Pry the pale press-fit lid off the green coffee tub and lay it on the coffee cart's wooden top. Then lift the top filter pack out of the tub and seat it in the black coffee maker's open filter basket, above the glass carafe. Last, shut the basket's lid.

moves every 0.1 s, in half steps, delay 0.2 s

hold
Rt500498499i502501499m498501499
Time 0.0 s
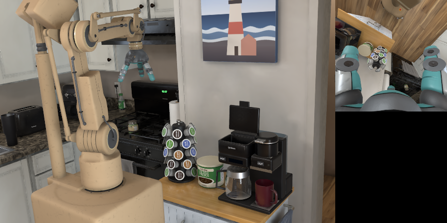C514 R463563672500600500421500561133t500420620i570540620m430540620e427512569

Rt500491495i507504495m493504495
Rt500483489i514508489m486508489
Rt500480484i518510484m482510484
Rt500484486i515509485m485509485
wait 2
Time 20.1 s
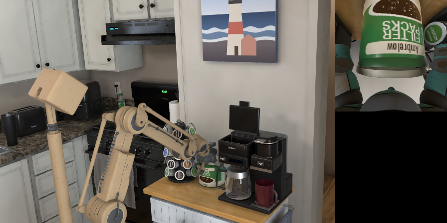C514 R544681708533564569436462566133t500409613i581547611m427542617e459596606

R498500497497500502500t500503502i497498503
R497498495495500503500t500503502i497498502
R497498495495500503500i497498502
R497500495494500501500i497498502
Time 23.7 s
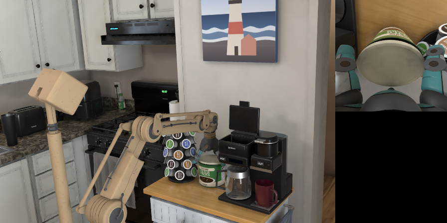C514 R545681710502600503441499581133t500414616i574543617m426543616e473613627

hold
hold
hold
R503498501497500502500t500503502i494496503m502499501
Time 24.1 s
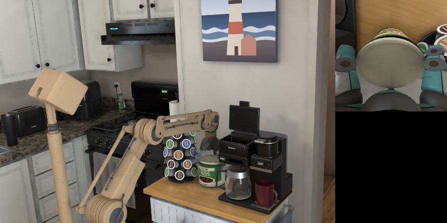C514 R545681711500600500441500581133t500414616i574543617m426543616e474615629

R504496502493500504500t500506503i491495503m504497503
R505496504493500504500t500510503i488493502m507496503
R504496502495500503500t500511502i495497501m509495503
Rt500504502i499499502m502499502
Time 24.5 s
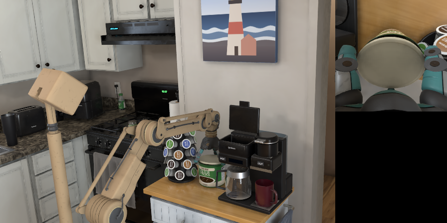C514 R545681711498600497441501581133t500417618i569540619m427542617e475617630

R500500500t500503502i495498503m505497503
Rt500505503i489494505m510494505
hold
Rt500506503i491495504
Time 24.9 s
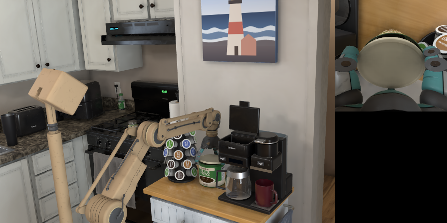C514 R546681711497600496441502581133t500421619i567539620m428541618e476619632

Ri491496503m509495504
Ri491496503
Rt500505502i492496503
Rt500503501i496499502m506497503
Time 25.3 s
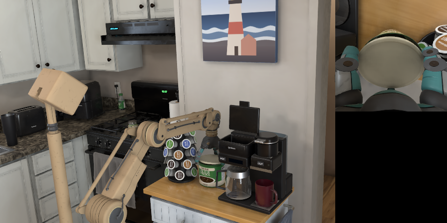C514 R546681711497600496441502581133t500421620i566538621m429541618e476619631

Ri496499502
Ri495499502
Ri494498502m506497503
R499496498i494498502m506497503
R499480498503500498500i494498502m506497503
R496462493507502496500i494499502m506497503
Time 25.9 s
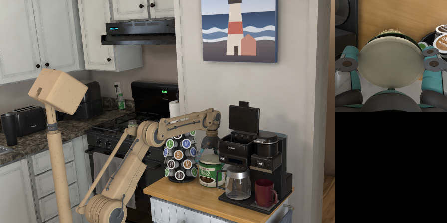C514 R546681711497600496441502581133t500420620i567539620m429541618e476619631

R486460476507508496500i494499502
R474472455502516496500t499503501i494499502
R461484434501526497500i494499502m506497503
R452492419502534499500i494499502m507497503
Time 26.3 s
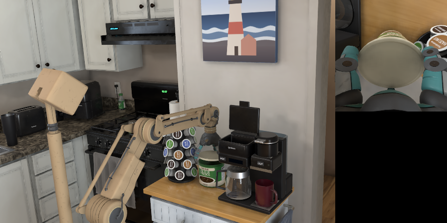C514 R543674707500600500446500584133t500420620i567538620m429541618e471611625

R447496410500536500500i494499502m507497503
R446498409498536501500i494499502
R447498410498536501500i494499502
R450502416500536500500t499504502i493499503m508496504
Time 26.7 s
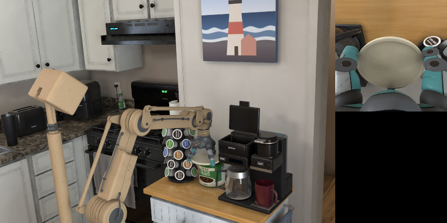C514 R534673691501600500466500594133t500420619i567538620m429541618e463600614

R458516437500536500500t499504502i492498503m509496504
R468532461499536503500t499505503i491498504m510495505
R481548483499534503500t499505502i490498503
R487560498498532501500t499503501i493499502m507496503
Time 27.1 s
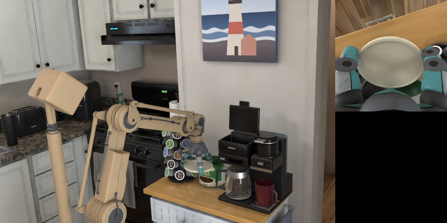C514 R523676675500600501495499600133t500420620i567539621m429541618e451592601

R490564506498532501500t499502501i494500502m507497503
R489566509500532500500t499502501i495500501m507497503
R491566508500532500500i495500502
R491564508500532500500t499503501i494500502
